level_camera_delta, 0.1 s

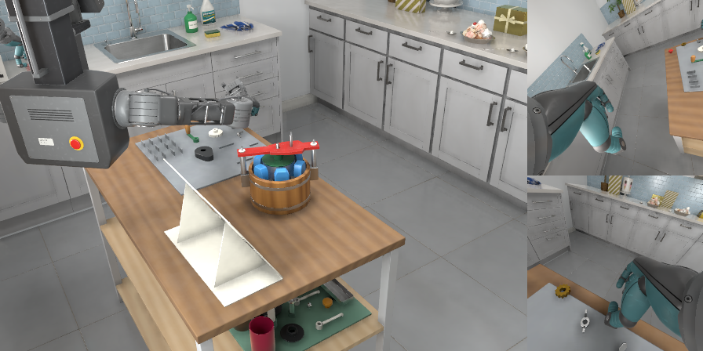R -135 974 2157, -25 93 26, 78 3 63, 18, tips 17 24 107, 17 70 108, 6 44 75, -10 40 66. L -960 641 2014, 0 100 0, -38 0 -92, 20, tips 16 -22 106, 17 -71 108, 6 -43 74, -10 -40 66. Base. Camera 1035, -3 51 86, 100 6 0

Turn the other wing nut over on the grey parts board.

R490490477492484498501t500500500i500500500m500501500r500500500 L500500500500500500501t500500500i499500500m500500499r500500500 B500500500
